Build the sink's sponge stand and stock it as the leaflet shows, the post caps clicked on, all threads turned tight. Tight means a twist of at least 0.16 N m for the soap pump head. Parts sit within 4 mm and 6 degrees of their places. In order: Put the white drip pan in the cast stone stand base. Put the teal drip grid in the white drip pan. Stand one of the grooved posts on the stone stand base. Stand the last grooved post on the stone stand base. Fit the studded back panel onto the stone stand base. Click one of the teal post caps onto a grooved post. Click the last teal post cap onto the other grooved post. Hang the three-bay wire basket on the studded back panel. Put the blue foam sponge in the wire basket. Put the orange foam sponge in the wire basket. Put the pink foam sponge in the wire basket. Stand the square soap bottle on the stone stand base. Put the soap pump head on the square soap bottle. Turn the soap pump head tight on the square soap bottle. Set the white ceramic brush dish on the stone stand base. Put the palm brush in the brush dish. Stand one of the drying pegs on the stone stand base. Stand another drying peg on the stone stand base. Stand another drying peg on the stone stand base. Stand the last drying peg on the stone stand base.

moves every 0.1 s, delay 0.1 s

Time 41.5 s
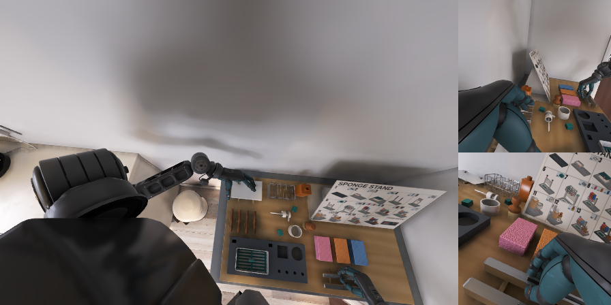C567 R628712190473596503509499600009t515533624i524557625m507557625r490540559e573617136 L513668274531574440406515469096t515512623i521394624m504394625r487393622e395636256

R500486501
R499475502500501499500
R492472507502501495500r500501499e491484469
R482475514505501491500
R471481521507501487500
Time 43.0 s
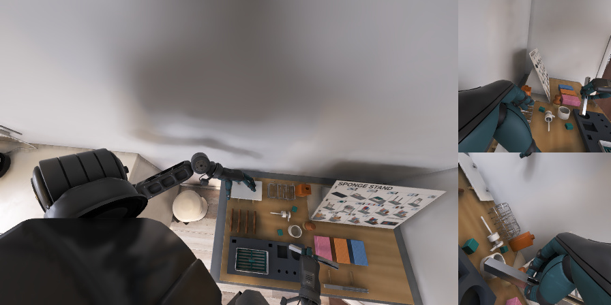C567 R581688215559575530498464593009t515533624i524557625m507557625r490543556e547606104 L513669274531574440406515469096t515512623i521394624m504394625r487393622e395636256

R450492510492509470500
R455492510488510473500
R457494509485511475500
R461499509483511478500
R465504510483510482500
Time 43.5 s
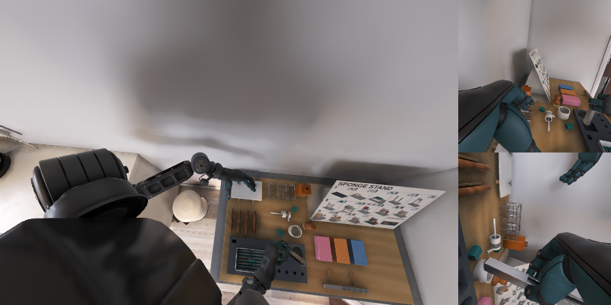C567 R558683219592539506501484599009t515533624i524557625m507557625r490543556e517623110 L513669274531574440406515469096t515512623i521394624m504394625r487393622e395636256

R477512507487507489500
R489518504493504495500
R497514501
hold
hold
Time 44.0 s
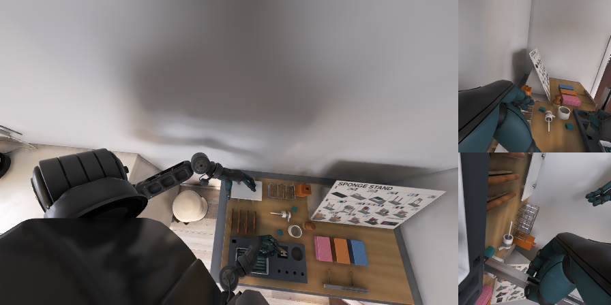C567 R549688221597525492509499600009t516533624i524557625m507557625r490543556e502631121 L513669274531574440406515469096t515512623i521394624m504394625r487393622e395636256

hold
hold
R501501498499500501500
R501503497
R501504497
R500504498500500501500
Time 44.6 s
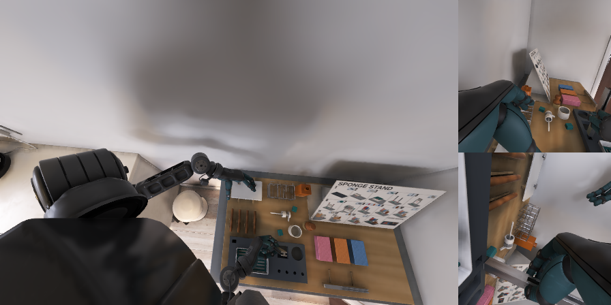C567 R549689220596526492508499600009t516533624i524557625m507557625r490543556e503630120 L513669274531574440406515469096t515512623i521394624m504394625r487393622e395636256

R500503498
R500503499
R500503500
R500504501
R500505500
